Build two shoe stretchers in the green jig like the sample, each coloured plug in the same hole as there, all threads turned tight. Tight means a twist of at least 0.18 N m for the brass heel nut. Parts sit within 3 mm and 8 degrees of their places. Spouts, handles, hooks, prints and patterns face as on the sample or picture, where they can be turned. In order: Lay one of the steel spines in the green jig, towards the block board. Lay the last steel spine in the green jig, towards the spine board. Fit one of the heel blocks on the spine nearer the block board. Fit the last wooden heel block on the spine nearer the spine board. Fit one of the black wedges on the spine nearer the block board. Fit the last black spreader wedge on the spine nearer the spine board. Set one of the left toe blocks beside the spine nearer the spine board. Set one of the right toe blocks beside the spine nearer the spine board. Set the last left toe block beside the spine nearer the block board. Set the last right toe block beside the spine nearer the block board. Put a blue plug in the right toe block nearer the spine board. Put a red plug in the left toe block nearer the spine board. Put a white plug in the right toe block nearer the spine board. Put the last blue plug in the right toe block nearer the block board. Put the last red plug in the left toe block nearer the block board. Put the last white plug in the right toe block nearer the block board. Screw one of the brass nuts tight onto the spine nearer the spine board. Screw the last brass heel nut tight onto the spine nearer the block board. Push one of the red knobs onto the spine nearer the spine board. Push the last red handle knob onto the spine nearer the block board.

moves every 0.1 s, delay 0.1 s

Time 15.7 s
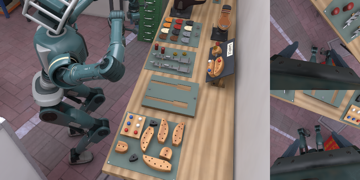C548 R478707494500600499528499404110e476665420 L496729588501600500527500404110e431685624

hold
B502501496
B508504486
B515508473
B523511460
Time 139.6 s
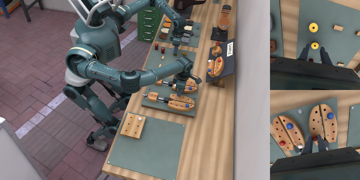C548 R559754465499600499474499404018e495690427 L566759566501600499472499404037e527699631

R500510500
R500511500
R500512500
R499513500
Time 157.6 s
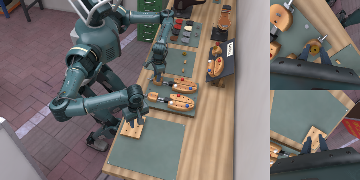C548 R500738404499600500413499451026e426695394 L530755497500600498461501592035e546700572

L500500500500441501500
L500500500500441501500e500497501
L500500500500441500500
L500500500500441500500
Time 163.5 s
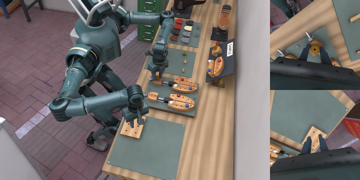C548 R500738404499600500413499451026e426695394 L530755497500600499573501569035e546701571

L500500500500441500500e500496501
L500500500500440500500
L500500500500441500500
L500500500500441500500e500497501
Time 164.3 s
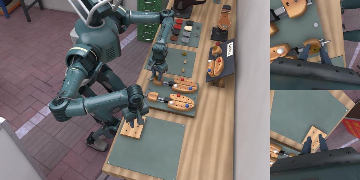C548 R500738404499600500413499451026e426695394 L530755497500600499419501559035e546699571

L500500500500440500500e500497501
L500500500500441501500
L500500500500441501500e500496501
L500500500500440500500
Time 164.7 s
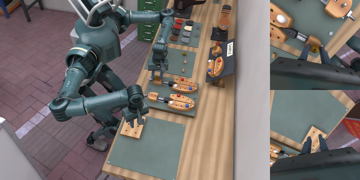C548 R500738404499600500413499451026e426695394 L530755497500600499401500486035e546698571

L500500500500441500500
L500500500500441500500e499494499
L500500500500440500500
L500499500500440500500
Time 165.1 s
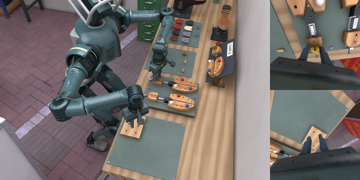C548 R500739404499600500413499451026e426695394 L530755497501600499448499415035e546696571

L500499500500441501500
L500500500500441501500e500496501
L500500500500441500500
L500500500500445500500
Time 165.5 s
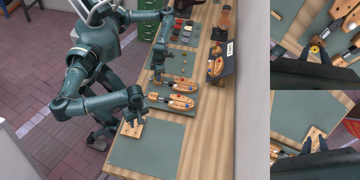C548 R500738404499600500413499451026e426694394 L530754497500600499542499409035e546694571

L500501500500465500500
L500500500500487500500
L500500500
hold
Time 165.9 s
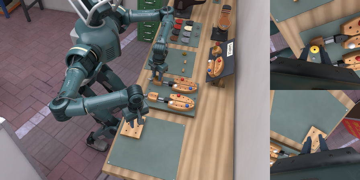C548 R500738404499600500413499451026e426694394 L530755497500600499569500427035e546694571

L500500500500501500481
L500500500500502500500
L500500500500507500500
L501500500500527500500e500499501
L501500500500548500500
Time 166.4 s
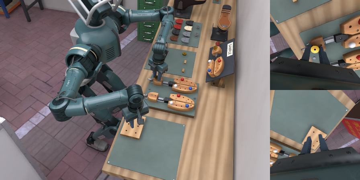C548 R500738404499600500413499451026e426694394 L530755497500600499565500424027e546694571

L500500500500557500500
L500500500500559500500e500502499
L500501500500559500500
L500501500499559500500
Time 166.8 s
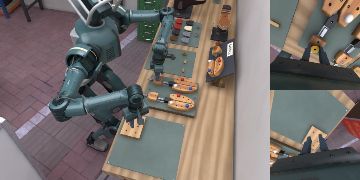C548 R500738404499600500413499451026e426695394 L530755497500600499493499400026e546695571

L500501500499559500500
L500501500500559500500e500502499
L500501500500559500500
L500501500500559500500
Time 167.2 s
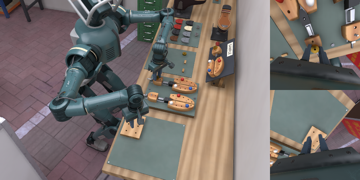C548 R500738404499600500413499451026e426695394 L530755497500600499419499442026e546697571

L500501500500560500500
L501501500500559500500e500503499
L501501500500559500500
L501501500500559500500
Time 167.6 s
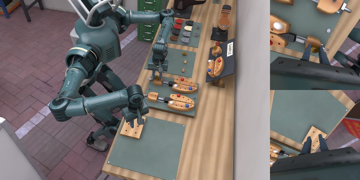C548 R500738404499600500413499451026e426695394 L530755497500600499403500526026e546698571

L501501500500559500500e500501500
L501501500500560500500
L501501500500559500500
L501501500500559500500e500503499
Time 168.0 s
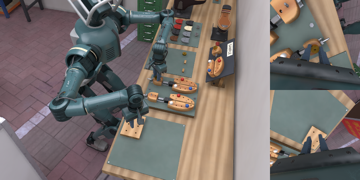C548 R500738404499600500413499451026e426695394 L530755497499600499469501595026e546700571

L501502500500559500500
L501502500499559500500e500502500
L501502500499559500500
L501502500499559500500
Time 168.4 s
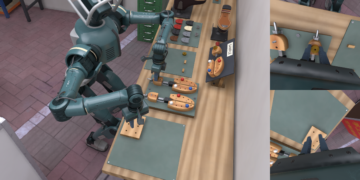C548 R500738404499600500413499451026e426694394 L530755497499600499553501585026e546701571

L501502499500559500500e500500500
L501502499500555500500
L501502499500535500500
hold
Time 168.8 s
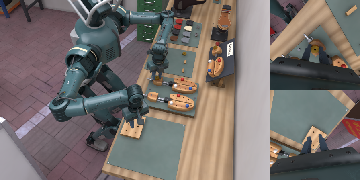C548 R500738404499600500413499451026e426695394 L530755497500600500598500520026e546701571

hold
hold
L500500500500500500500
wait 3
L500501499500498500510
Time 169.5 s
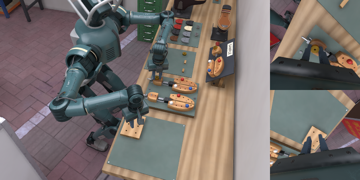C548 R500738404499600500413499451026e426695394 L530755497500600500599500515026e546701571

L501502499499492500509
L501502500499472500500
L500500500500452500500
L499499500500443500500e500498500
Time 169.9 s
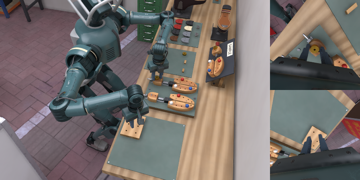C548 R500738404499600500413499451026e426695394 L530755497500600499591501542035e546701571

L500500500500442500500
L500500500500441500500e500496501
L500500500500440501500
L500500500500440500500
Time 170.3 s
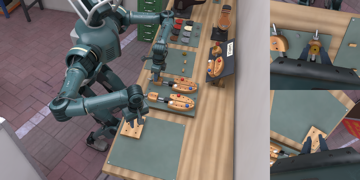C548 R500738404499600500413499451026e426695394 L530755497500600499527501596035e546701571

L500500500501440500500e500497500
L500500500501441500500
L500499500500441500500
L500500500500441500500e500497501
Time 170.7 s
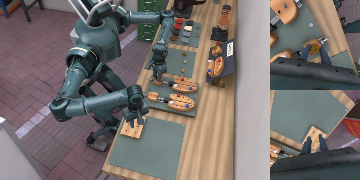C548 R500738404499600500413499451026e426695394 L530755497500600499442500582035e546700571

L500500500500441500500
L500500500500441500500e500496501
L500500500500441500500
L500500500500440500500e500496501
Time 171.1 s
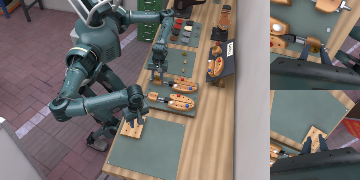C548 R500738404499600500413499451026e426695394 L530755497500600499400500508035e546698571

L500500500500441500500
L500499500500441500500e499494499
L500499500500441501500
L500500500500441500500
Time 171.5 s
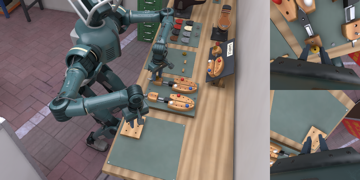C548 R500739404499600500413499451026e426695394 L530755497500600499430500428035e546697571

L500500500500441500500
L500500500500440500500e500495501
L500500500500440500500
L500500500500441500500
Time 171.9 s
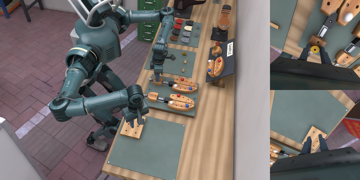C548 R500738404499600500413499451026e426695394 L530755497500600499522499403035e546695571

L500500500500445500500e499495500
L501500500500465500500
L500500500500488500500
hold
